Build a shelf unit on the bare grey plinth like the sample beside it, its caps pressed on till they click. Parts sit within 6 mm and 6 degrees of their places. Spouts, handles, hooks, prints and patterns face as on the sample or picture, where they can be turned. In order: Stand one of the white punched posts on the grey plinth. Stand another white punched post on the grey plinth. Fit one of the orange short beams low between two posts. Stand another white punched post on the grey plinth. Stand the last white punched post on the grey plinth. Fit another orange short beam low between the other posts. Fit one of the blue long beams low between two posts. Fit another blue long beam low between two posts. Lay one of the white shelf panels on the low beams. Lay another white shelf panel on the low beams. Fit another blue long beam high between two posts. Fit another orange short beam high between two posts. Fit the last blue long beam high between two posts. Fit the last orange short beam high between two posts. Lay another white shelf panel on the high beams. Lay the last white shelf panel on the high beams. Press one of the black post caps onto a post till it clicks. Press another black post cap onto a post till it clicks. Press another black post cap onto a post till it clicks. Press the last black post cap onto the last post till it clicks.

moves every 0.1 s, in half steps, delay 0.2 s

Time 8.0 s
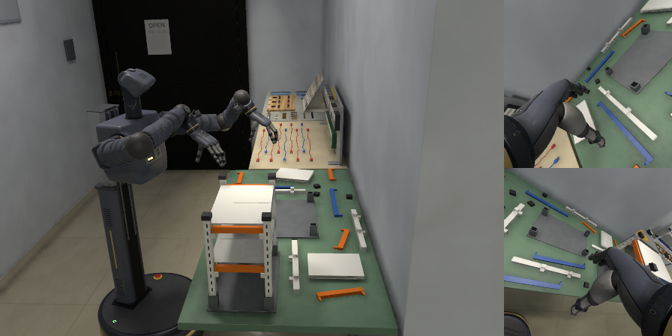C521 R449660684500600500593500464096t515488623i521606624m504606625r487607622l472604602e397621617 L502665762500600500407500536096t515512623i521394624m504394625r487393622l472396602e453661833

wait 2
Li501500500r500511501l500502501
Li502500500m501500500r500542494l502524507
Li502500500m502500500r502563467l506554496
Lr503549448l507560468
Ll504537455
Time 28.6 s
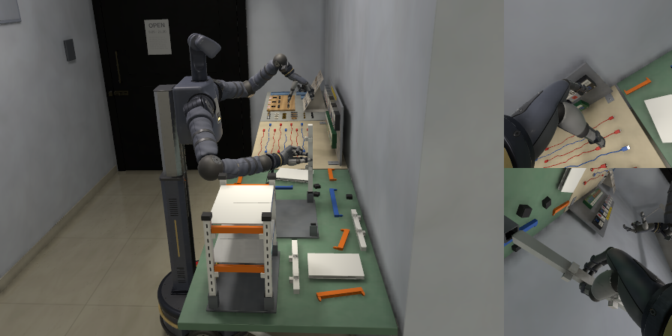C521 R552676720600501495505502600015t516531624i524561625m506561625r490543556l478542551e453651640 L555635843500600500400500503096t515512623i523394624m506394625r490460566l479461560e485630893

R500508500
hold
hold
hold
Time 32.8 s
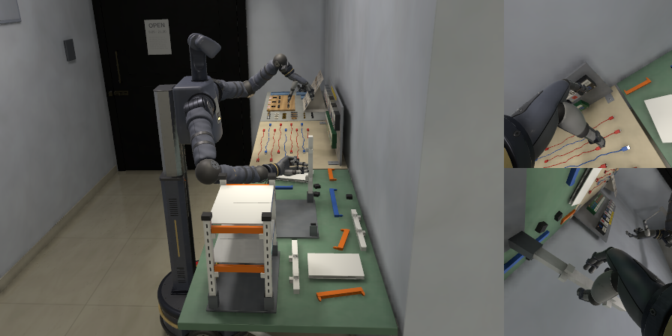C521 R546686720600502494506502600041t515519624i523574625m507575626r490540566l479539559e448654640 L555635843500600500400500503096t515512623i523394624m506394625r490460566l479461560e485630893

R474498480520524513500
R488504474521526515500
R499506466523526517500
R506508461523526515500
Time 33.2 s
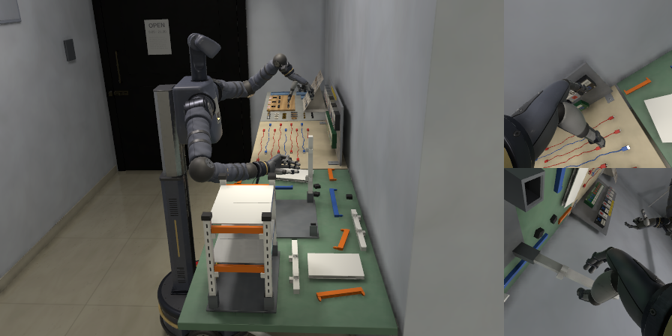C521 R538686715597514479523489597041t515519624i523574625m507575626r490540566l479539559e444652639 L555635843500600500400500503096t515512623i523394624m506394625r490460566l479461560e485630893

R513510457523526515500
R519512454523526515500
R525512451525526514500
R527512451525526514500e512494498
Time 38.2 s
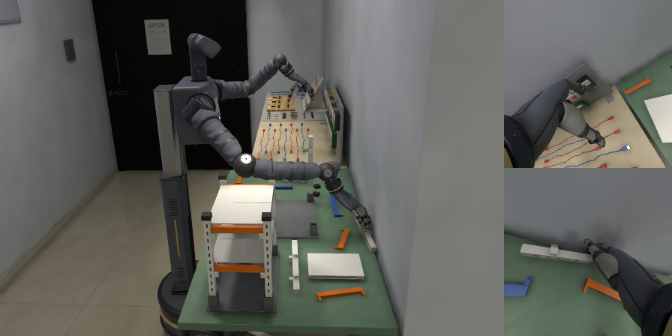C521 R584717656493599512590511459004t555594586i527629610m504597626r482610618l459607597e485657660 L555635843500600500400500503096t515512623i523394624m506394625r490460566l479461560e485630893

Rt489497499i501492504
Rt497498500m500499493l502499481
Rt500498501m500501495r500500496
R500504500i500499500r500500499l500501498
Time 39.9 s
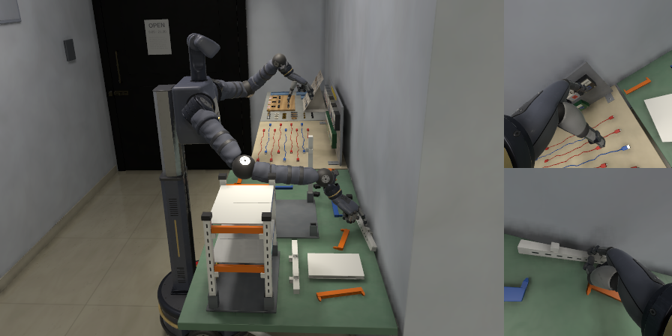C521 R585722656499599511591506458000t533578594i530615619m505540564r490538559l478538555e484660661 L554634843500600500400500503096t515512623i523394624m506394625r490460566l479461560e485630893

R496498499i497490504
R496484499i498490504
R498478500i498491503
R500478502
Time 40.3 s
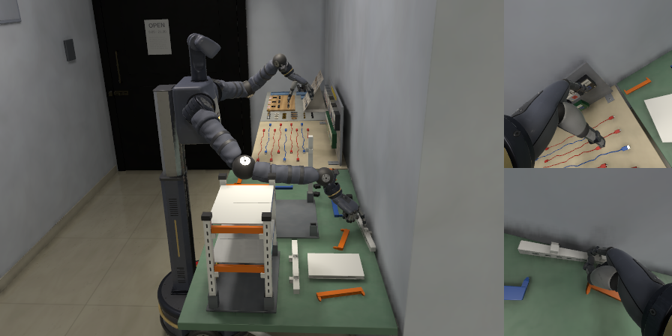C521 R584721656496599512590508458000t533578594i528610622m505540564r490538559l478538555e484659660 L555635843500600500400500503096t515512623i523394624m506394625r490460566l479461560e485630893

R501486504501498504500i501504498
Ri502506498
Ri502506498
hold
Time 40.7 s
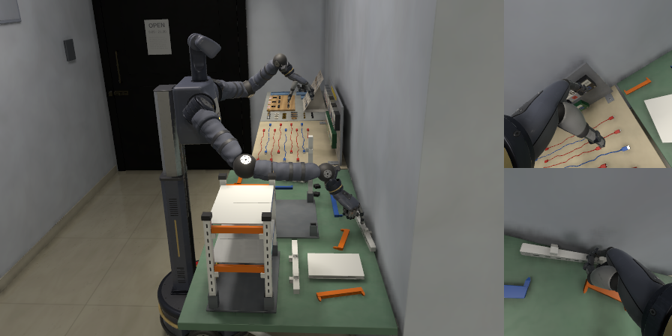C521 R584717657493599512591511459000t533578594i527606623m505540564r490538559l478538555e485658660 L555634843500600500400500503096t515512623i523394624m506394625r490460566l479461560e485630893

hold
Rt500496505i499500500m500500502
Rt498478520i498499501m500499519r500500501
Rt491445532i496497503m500519549r500500502l501500501
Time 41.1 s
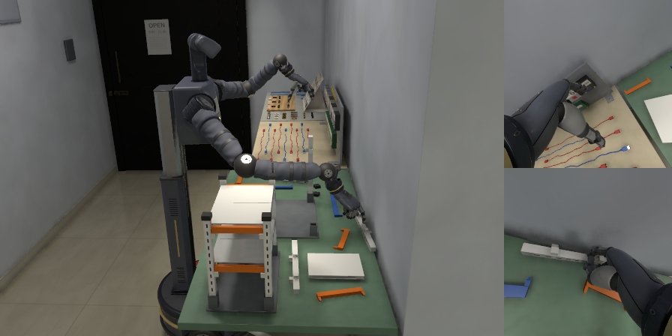C521 R584717657493599512590512459000t533577595i529610621m505540564r490538559l478538555e485658660 L555635843500600500400500503096t515512623i523394624m506394625r490460566l479461560e485630893

Rt488428525i496496503m500549556r500501505l501501503
Rt485434508m501560538
Rt490460496m501547511l501500502
Rm501524499r500501501l500500502
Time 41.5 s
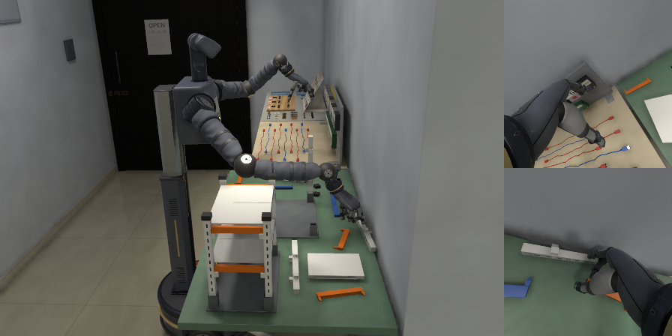C521 R584717657493599512590512459074t521506627i524606624m505582626r490538563l479538557e485658660 L555635843500600500400500503096t515512623i523394624m506394625r490460566l479461560e485630893

Rm500510499r500501501
Rr500501501
Rm500501500r500501501l501501501
Rr500501501
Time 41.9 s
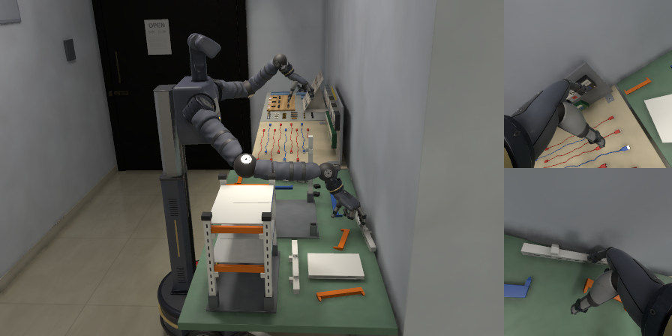C521 R584717657493599512590512459096t515488623i524605625m506607625r490540565l479539559e485658660 L555635843500600500400500503096t515512623i523394624m506394625r490460566l479461560e485630893

hold
Rr500500501
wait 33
R500498500t500502500i500499500m500499500
R496490503502500502500t500514501i500490501m500491500
R493478505503498504500t500516501i500488500m500488500
R488458512503496506500t500515500m500488500
R483436519503496508500t500513500i500491499m500488500
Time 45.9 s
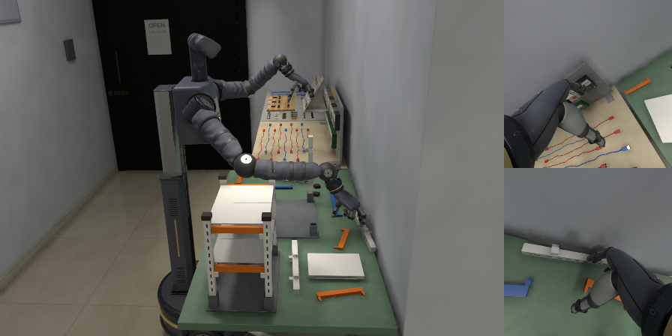C521 R583716657492599513590513459087t515497624i524597626m506601625r490540566l479539560e485657659 L555635843500600500400500503096t515512623i523394624m506394625r490460566l479461560e485630893

R478418526504496510500t500514500i500488500m500488500
R472406529504496510500t500507500i500487500m500488500e496466474
R471402533503496508500t500504500i500489500m500488500e496464474
R469402533503498508500t500503500i500495500m500495500
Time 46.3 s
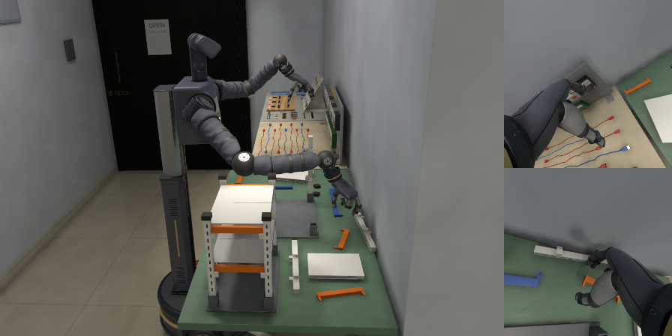C521 R579701662486598515591519462055t515515624i524583625m506585625r490540566l479539560e483652654 L555635843500600500400500503096t515512623i523394624m506394625r490460566l479461560e485630893

R469402535503498508500i500497500m500495500
R468402540503496506500t500503500
R467404544505496505500t500503500i500497500r500500499l500500499
R467406544t500501500i500499500r500501500l500499500
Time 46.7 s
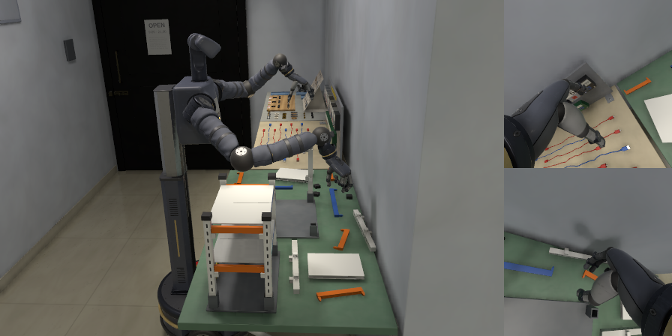C521 R572677670481597516591524465042t515518624i524575625m506575625r490540566l479539560e483646651 L555635843500600500400500503096t515512623i523394624m506394625r490460566l479461560e485630893

R465406546504498501500t500505499i500497499m500497499r500500499l500500499
R463410548t499500500i500501500m501500500r500500501l500500501
R462412553504500499500m500501500l500501500
R461416559506500497500t500498501l500500501e512464496
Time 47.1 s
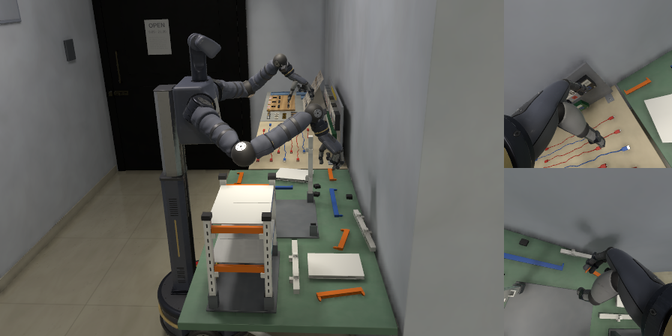C521 R565660679480596518591525467036t515522624i524572625m506573625r490540566l479539559e485640650 L555635843500600500400500503096t515512623i523394624m506394625r490460566l479461560e485630893

R458424566505500495500e504448487
R453434570505500493500e499442484
R450446579507500491500l500500499e503450491
R449460585506502489500e503458495
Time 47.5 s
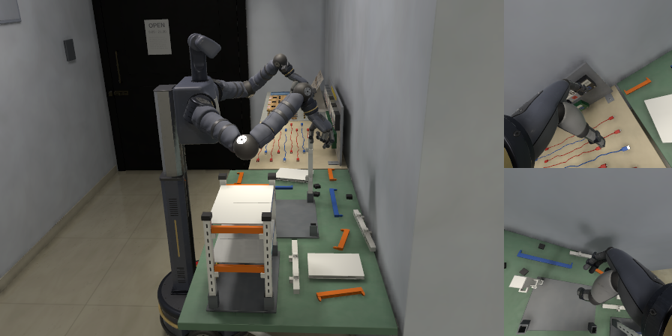C521 R556643692483596521592523467040t515520625i524574625m506575625r490540567l478539560e486631648 L555635843500600500400500503096t515512623i523394624m506394625r490460566l479461560e485630893

R455472584506502487500e506464499
R462480577506502487500e511472504
R477486558506502489500e514482510
R496488537506502489500
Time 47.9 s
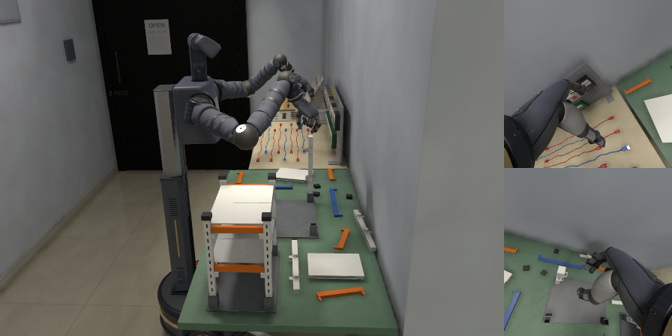C521 R546635710493597525593515466040t515520625i524574625m506575625r490540567l478539559e488623648 L555635843500600500400500503096t515512623i523394624m506394625r490460566l479461560e485630893

R521492507504502489500
R538498482503502493500
R537500476501500496500
R527500481
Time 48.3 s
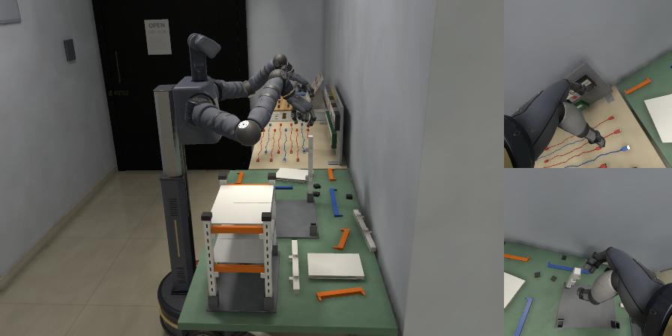C521 R547632716501596528593509465040t515520625i524574625m506575625r490540567l478539559e489623649 L555635843500600500400500503096t515512623i523394624m506394625r490460566l479461560e485630893

R515498492
hold
hold
hold
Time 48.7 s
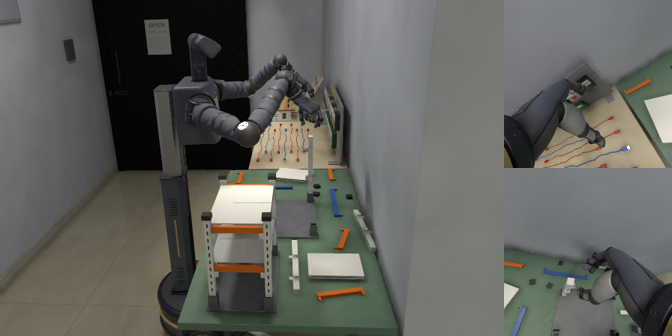C521 R552632713502596528594508465040t515520625i524574625m506575625r490540567l478539559e488623648 L555635843500600500400500503096t515512623i523394624m506394625r490460566l479461560e485630893

hold
B500500504
B500500510
B500500518
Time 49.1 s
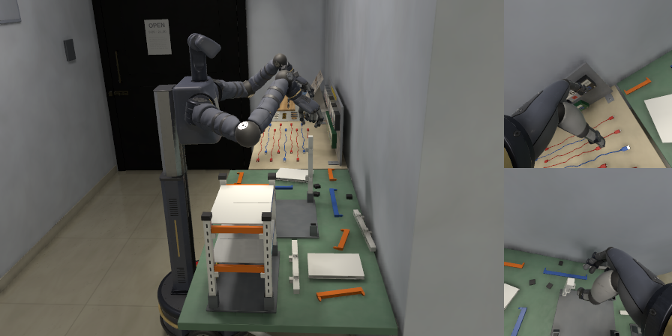C521 R553632713502596528594508466040t515520625i524574625m506575625r490540567l478539559e489623649 L555635843500600500400500503096t515512623i523394624m506394625r490460566l479461560e484630893

B500500526
L499500504 B500500533
R500500502 B500500540
R500500502 B500500546
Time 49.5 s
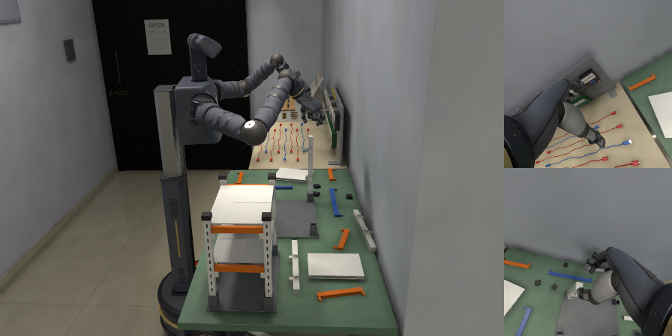C521 R556632723500596528596508473040t515520625i524574625m506575625r490540567l478539559e497623654 L549635853500600500400500496096t515512623i523394624m506394625r490460566l479461560e475630898

B500500552
B500500557
L498500502 B500500562
R498500502 B500500567
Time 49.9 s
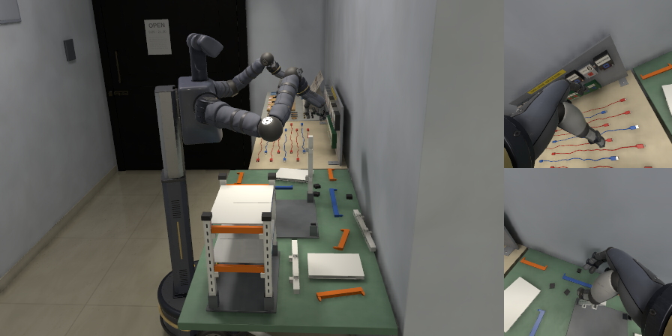C521 R562632744496596528599508488040t515520625i524574625m506575625r490540567l478539559e514623667 L535635871500600500402500480096t515512623i523394624m506394625r490460566l479461560e455630905

B500500572
L498500500 B500500576
B500500578
B500500581
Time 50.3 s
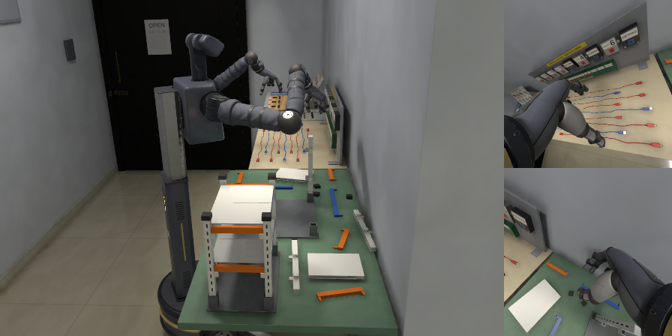C521 R564632775490596526599508509040t515520625i524574625m506575625r490540567l478539559e534623689 L510635893500600500408500460096t515512623i523394624m506394625r490460566l479461560e425630909

R500498500 B500500583
B500500584
B500500584
B500500584
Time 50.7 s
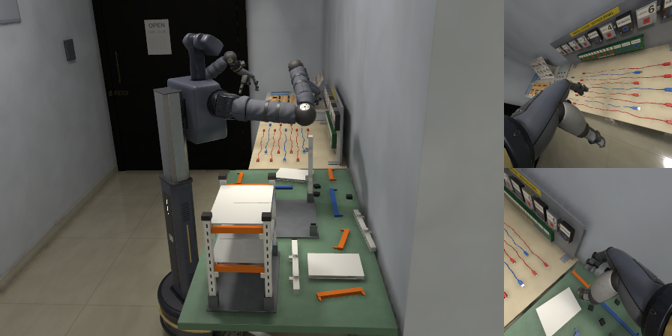C521 R558632810484596523594508533040t515520625i524574625m506575625r490540567l478539559e550623720 L477635912500600500421500439096t515512623i523394624m506394625r490460566l479461560e390630905

B500500584
B500500582
B500500580
B500500577
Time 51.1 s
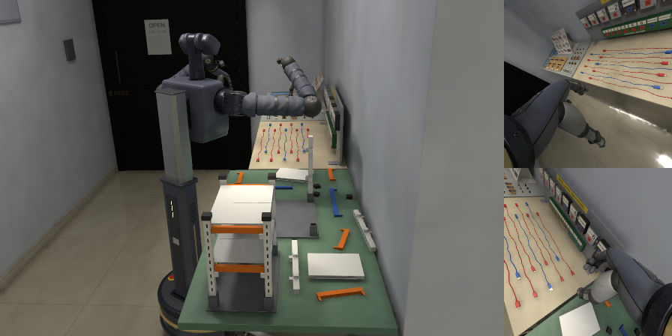C521 R544632843479596518583508556040t515520625i524574625m506575625r490540567l478539559e558623754 L439635921500600500439500421096t515512623i523394624m506394625r490460566l479461560e357630893

B500500574
R500500498 B500500570
B500500565
B500500560
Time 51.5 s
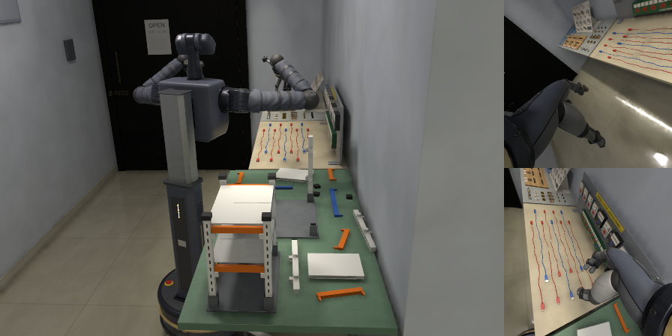C521 R524632869475596513568508573040t515520625i524574625m506575625r490540567l478539559e558623785 L405635921500600500458500409096t515512623i523394624m506394625r490460566l479461560e331630876

B500500554
B500500549
R502500498 B500500542
L502498500 B500500536
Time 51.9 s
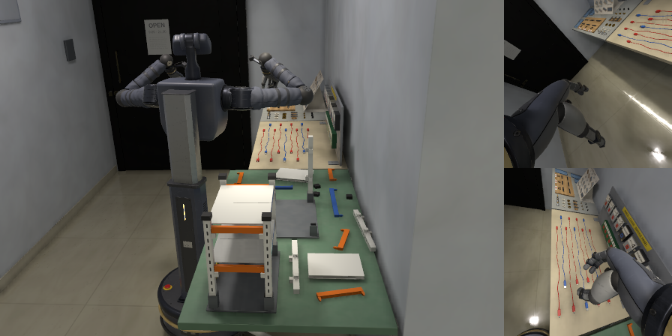C521 R504632886473596508554508584040t515520625i524574625m506575625r490540567l478539559e554623808 L377635916500600500476500403096t515512623i523394624m506394625r490460566l479461560e314630859

B500500528
R502500500 L504500499 B500500521
B500500514
R504500499 L504500501 B500500507
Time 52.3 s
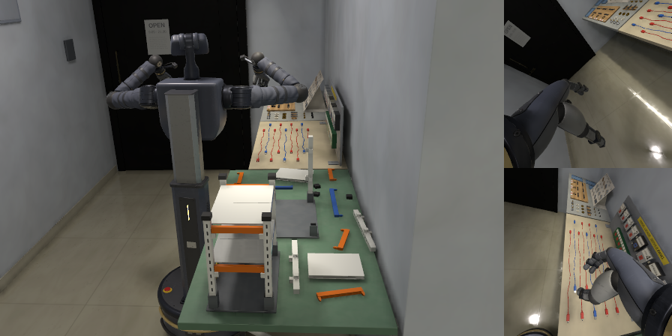C521 R495632892473596506547508588040t515520625i524574625m506575625r490540567l478539559e550623819 L367635912500600500483500401096t515512623i523394624m506394625r490460566l479461560e307630850

B498500502
B493500500
B487500499
B480500499
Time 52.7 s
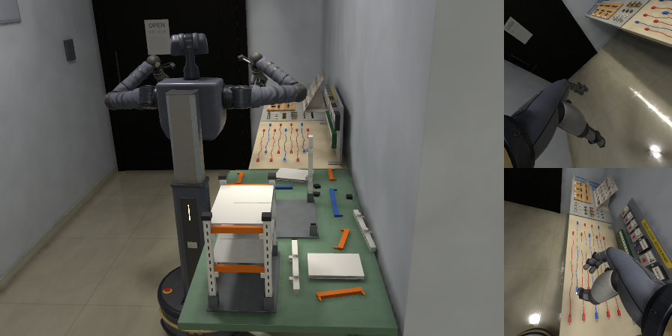C521 R494633892472596506546508588040t515520625i524574625m506575625r490540567l478539559e549623820 L365635911500600500484500401096t515512623i523394624m506394625r490460566l479461560e306630847

B474500499
B468500499
B462500499
B456500499
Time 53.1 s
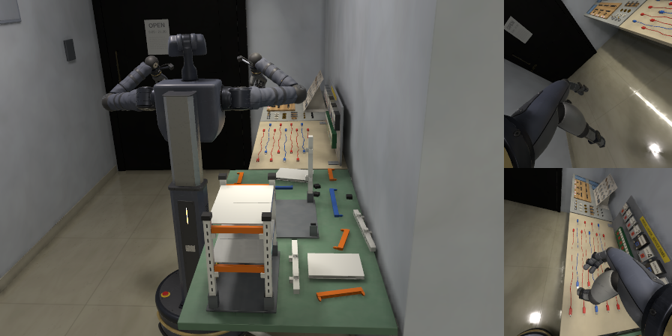C521 R492632881472596506546508588040t515520625i524574625m506575625r490540567l478539559e548623809 L364635900500600500484500401096t515512623i523394624m506394625r490460566l479461560e305630837

B451500500
R499498494 L499498494 B447500500
B443500499
B439500499
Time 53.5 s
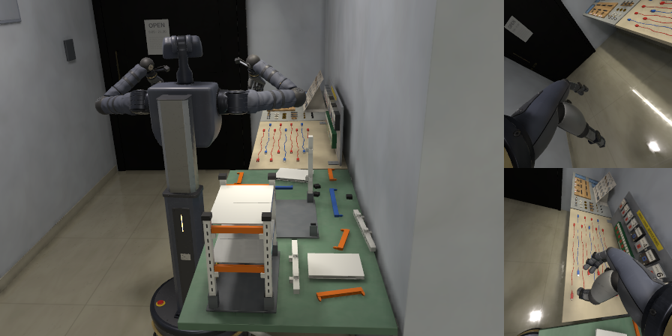C521 R489632860472596506546508588040t515520625i524574625m506575625r490540567l478539559e544623788 L361635880500600500484500401096t515512623i523394624m506394625r490460566l479461560e301630817

B436500499
B433500499
B430500499
B428500499
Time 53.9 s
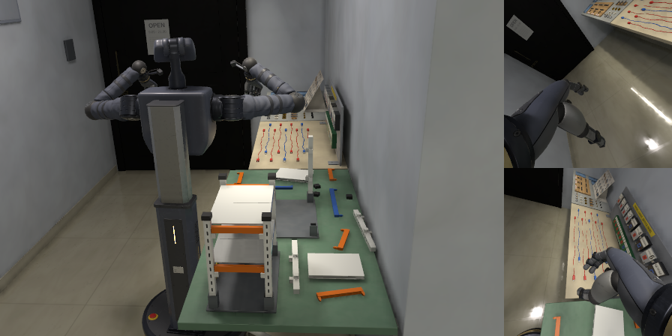C521 R484632829472596506547508588040t515520625i524574625m506575625r490540567l478539559e540623760 L356635849500600500484500401096t515512623i523394624m506394625r490460566l479461560e297630790

B427500499
B427500498
B427500498
B427500499
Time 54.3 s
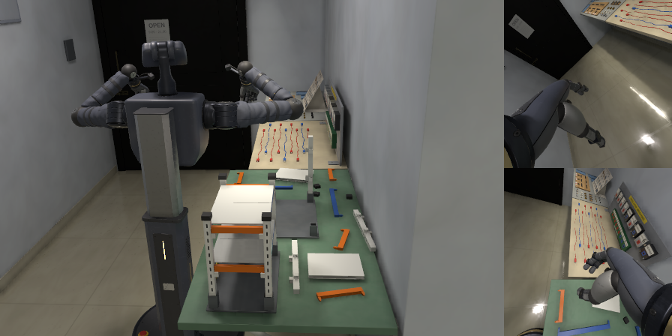C521 R480632801472596506547508588040t515520625i524574625m506575625r490540567l478539559e535623729 L352635821500600500483500401096t515512623i523394624m506394625r490460566l479461560e292630759

B428500499
B430500499
B432500499
B434500499
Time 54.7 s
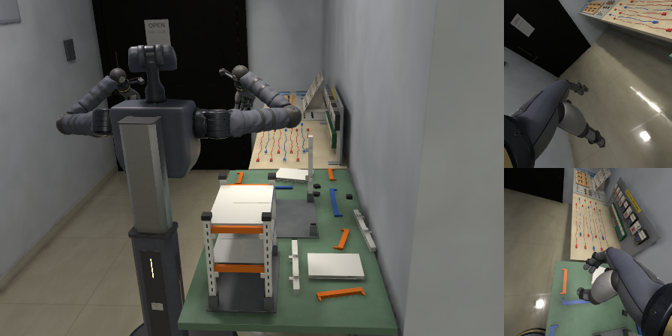C521 R474632766473596506547508588040t515520625i524574625m506575625r490540567l478539559e530623698 L346635787500600500483500401096t515512623i523394624m506394625r490460566l479461560e287630728

B437500499
B442500499
B446500499
B450500499
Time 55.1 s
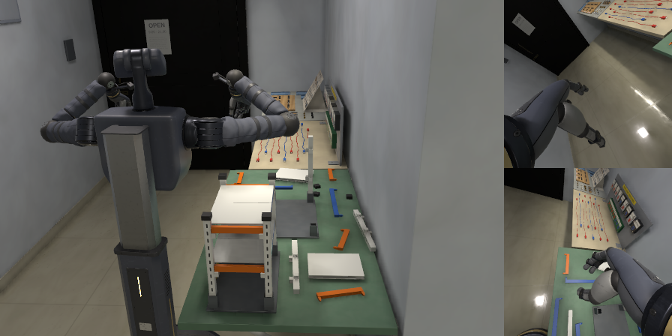C521 R471632742473596506548508588040t515520625i524574625m506575625r490540567l478539559e525623670 L342634763500600500483500402096t515512623i523394624m506394625r490460566l479461560e282630702

B455500499
B461500499
B466500500
B472500500
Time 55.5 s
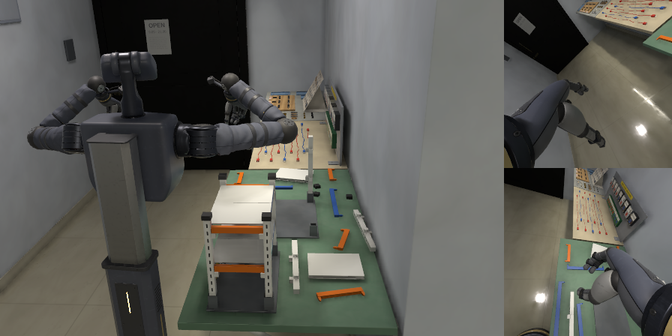C521 R468632723473596507548508587040t515520625i524574625m506575625r490540567l478539559e522623650 L339634744500600500482500402096t515512623i523394624m506394625r490460566l479461560e279630682

B478500500
B485500500
B491500500
hold
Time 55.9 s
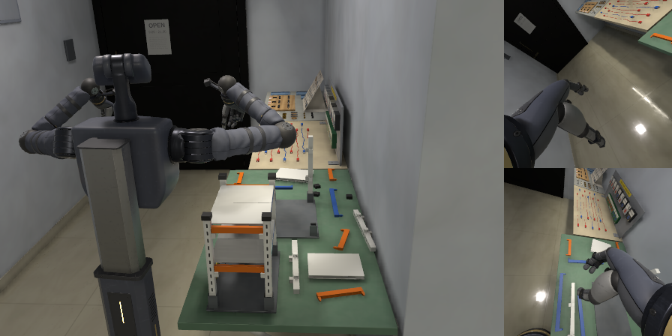C521 R466632712473596507548508587040t515520625i524574625m506575625r490540567l478539559e520623640 L338634734500600500482500402096t515512623i523394624m506394625r490460566l479461560e277630672

B500500497
B501500492
B500500486
B500500480
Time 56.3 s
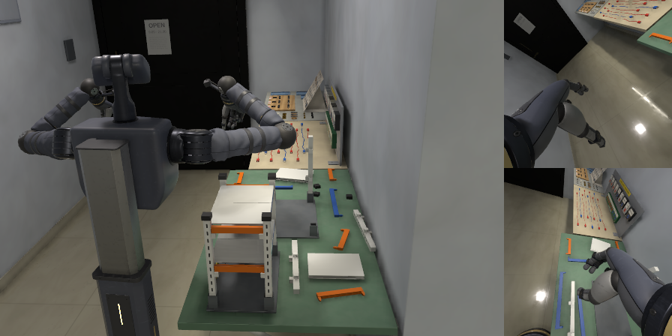C521 R467632712473596507549508587040t515520625i524574625m506575625r490540567l478539559e521623638 L339635735500600500481500402096t515512623i523394624m506394625r490460566l479461560e278630673

B500500475
B500500470
R502500500 L502500502 B500500466
R502500500 B500500461
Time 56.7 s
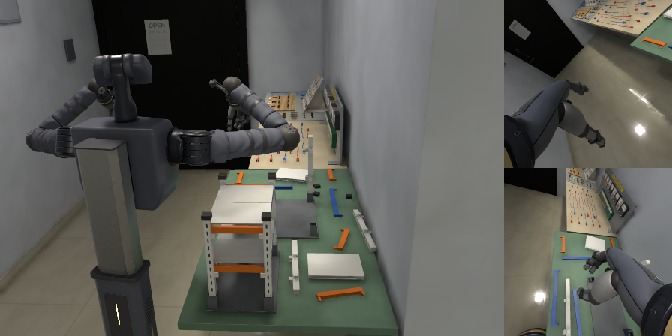C521 R475632706473596509555508583040t515520625i524574625m506575625r490540567l478539559e524623629 L349635738500600500474500403096t515512623i523394624m506394625r490460566l479461560e284630681

B500500457
B500500452
R502500498 B500500447
L502500500 B500500443
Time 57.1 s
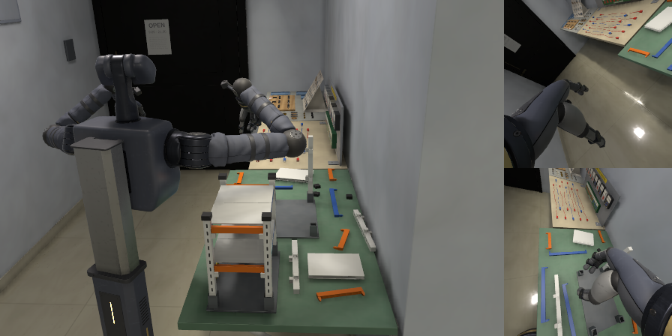C521 R492632692475596512567508574040t515520625i524574625m506575625r490540567l478539559e528623611 L372635742500600500460500408096t515512623i523394624m506394625r490460566l479461560e297630694

B500500440
B500500436
B500500432
B500500429
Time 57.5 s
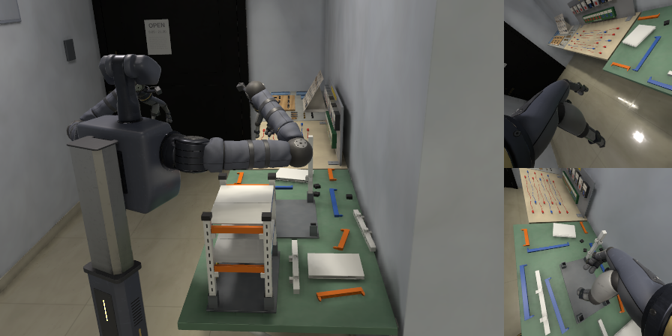C521 R507632674477596516578508563040t515520625i524574625m506575625r490540567l478539559e529623586 L397635743500600500446500416096t515512623i523394624m506394625r490460566l479461560e317630709

L502498498 B500500426
B500500424
R500500498 B500500421
R500500498500502500500 B500500419
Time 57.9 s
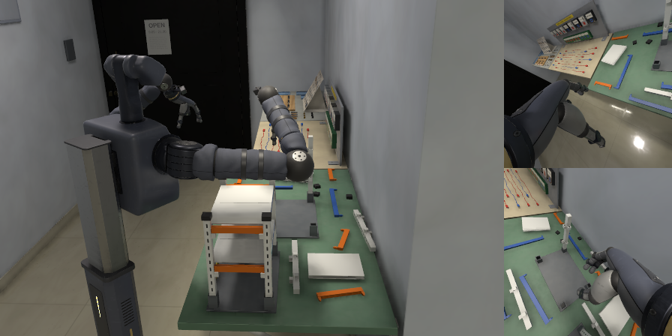C521 R522632647481596521590508544040t515520625i524574625m506575625r490540567l478539559e525623556 L431635738500600500429500430096t515512623i523394624m506394625r490460566l479461560e346630723

B500500417
R500498498 B500500416
B499500415
B499500414
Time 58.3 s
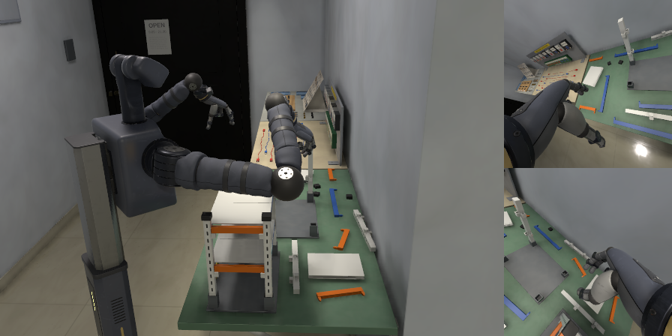C521 R532632612487596525598508520040t515520625i524574625m506575625r490540567l478539559e512623524 L466635724500600500414500450096t515512623i523394624m506394625r490460566l479461560e380630730

B500500413
B501500413
B500500413
B500500414
